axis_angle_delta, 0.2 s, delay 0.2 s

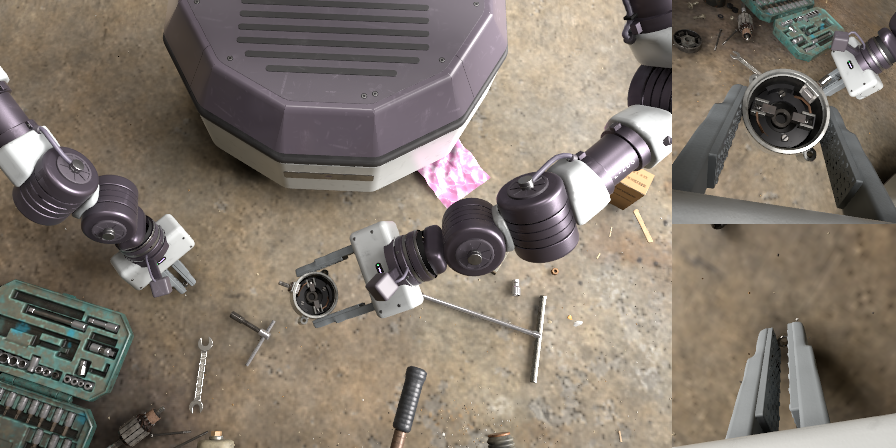R 431 -228 3, 26 27 -93, 71 -71 0, 9. L 474 -13 193, 27 -84 -47, -91 -38 15, 59. Camera 609 26 943, -30 -1 -95, -5 100 0

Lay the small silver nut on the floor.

right position: 0.0 0.0 -0.3; gripper: 0.0
left position: 0.0 0.0 0.0; rotation: -0.96 -0.26 -0.04 0.1; gripper: 4.9
